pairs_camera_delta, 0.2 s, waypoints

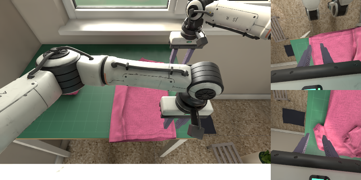R 202 -119 612, 0 54 84, -100 1 0, 51. L 135 129 466, -1 57 82, -100 0 -1, 33. Base. Head 0 55. Camera 1295, 0 -57 -82

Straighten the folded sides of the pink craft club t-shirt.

R: position x=+0 y=+0 z=+0 grip=+1 | L: position x=+14 y=+8 z=+1 rotation rx=+0.0 ry=+0.3 rz=-0.1
